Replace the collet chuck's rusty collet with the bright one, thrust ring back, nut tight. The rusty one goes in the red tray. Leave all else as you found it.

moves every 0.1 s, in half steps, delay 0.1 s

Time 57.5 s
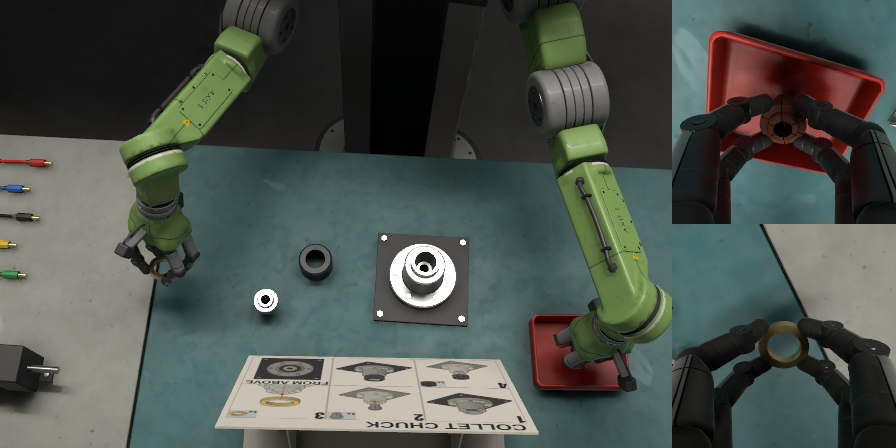C568 R421800352485594469413502549022t519481646i518519646m482518646r482481646e463754440 L592815321500600500403500476015t520514645i518483645m482483646r482516645e575746396

hold
hold
Ri501481493m501482493r501518493 Lt499485494i500522491m500523490r500479491
Ri501481493m501482493r501518493 Lt500495498i500508497m500508497r500492497
Ri501481493m501482493r501519493 Lt500501500i500499500m500499500r500501500
Ri501481493m501482493r501519493 Lt500501500i500499500
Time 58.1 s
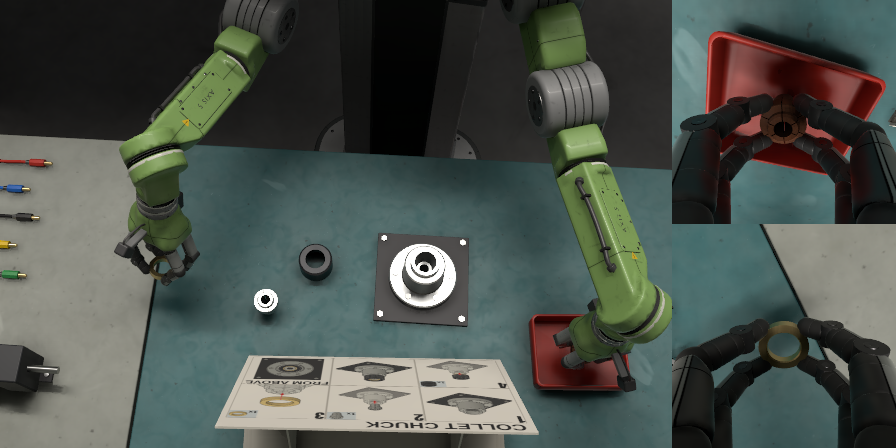C568 R421800352485594469413502549022t519481646i518519646m482518646r482481646e463754440 L592815321500600500403500476016t520515646i518483646m482482646r482517646e575746396

Ri501481493m501482492r501519492 Lt499501500i500499500m500498500r500501500
Ri501481493m501482492r501519492 L499496504t499502500i500498500m500498500r500501500
Ri501481493m501482492r501519492 L499478504t499506500i500495500m500495500r500505500
Ri501481493m501482493r501518493 L497460503498502499500t499509500i500493500m500493500r500508500
L486460506486508498500t499508500i500493500
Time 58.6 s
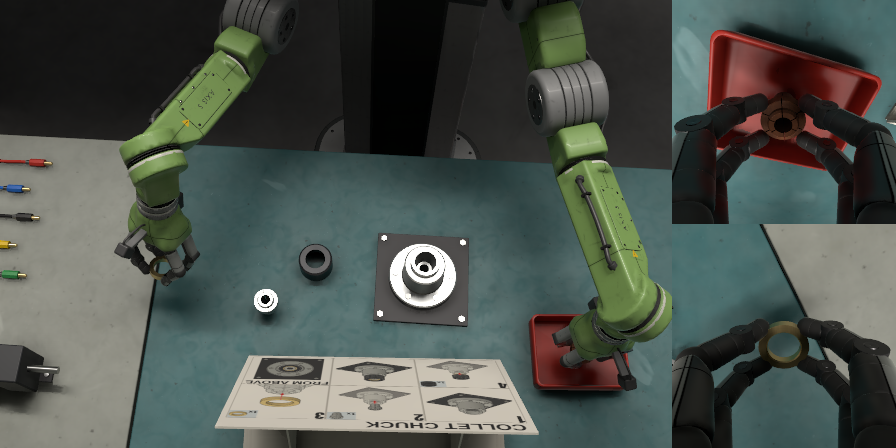C568 R421800352485594469413502549022t519481646i518519646m482518646r482481646e463754440 L591811321500600499403500477029t519522646i518477646m482477646r482522646e575745397

Ri501481493m501482493r501518493 L466474511476516495500t499504501i500497501m500497501r500504501
Ri501481493m501482493r501518493 L434484518473522494500
Ri501481493m501482493r501518493 L408484521474526496500m500501500
Ri501481493m501482493r501518493 L393488522482528499500m500501500
Ri501481493m501482493r501518493 L387492521487526500500
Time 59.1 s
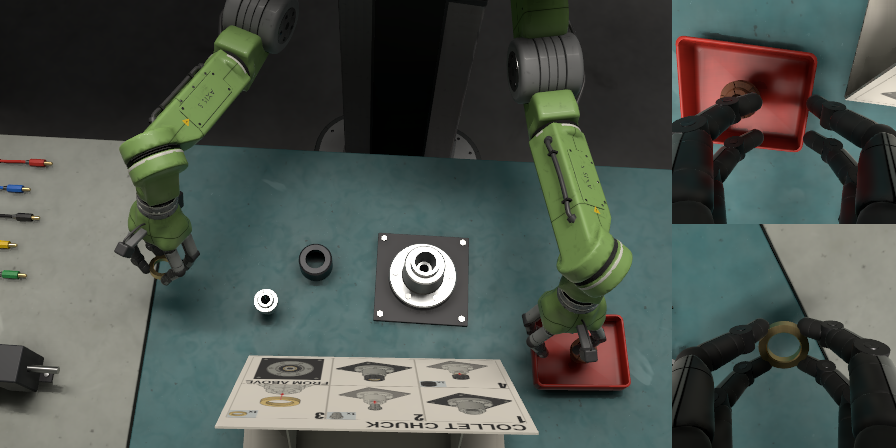C568 R421800352485594469413502549022t519481646i518519646m482518646r482481646e463754440 L577807324502598480400501493036t518526647i518474647m482474647r482526647e569749412

Ri501481493m501482493r501518493 L385496520487526502500
Ri501481493m501482493r501518493 L387496521486524504500
Ri501481493m501482493r501518493 L387496521488524505500
Ri501481493m501482493r501518493 L387496521490524505500
Ri501481493m501482493r501518493 L385496522494524507500
